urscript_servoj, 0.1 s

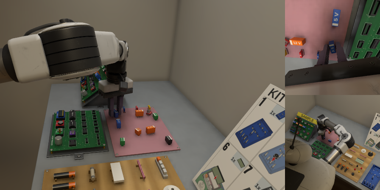R joints 28 107 -104 95 -74 76 144, 752 164 877, 0 0 -100, -99 -16 0, 21. Torso joints 606. Camera 496 -552 1293, 41 81 -41, 91 -42 7
servoj([0.4846, 1.8595, -1.8114, 1.6538, -1.2925, 1.3227, 2.5085])
rq_move(207)
set_torso([0.606])

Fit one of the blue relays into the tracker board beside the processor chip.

servoj([0.4851, 1.8575, -1.8136, 1.6547, -1.2951, 1.3194, 2.5087])
